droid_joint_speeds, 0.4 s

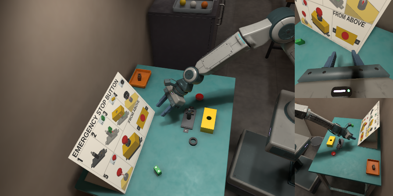R joints -11 34 15 99 53 12 104, 655 311 92, 48 51 -71, 73 -68 1, 50. Torso joints 431. Base. Camera 349 817 893, 38 -52 -77, -87 -48 -11

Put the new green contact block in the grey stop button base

[-0.68, 0.08, -0.34, -0.21, -0.21, 0.13, 0.41, 0.55, 0.000, 0.000, 0.000, 0.000]
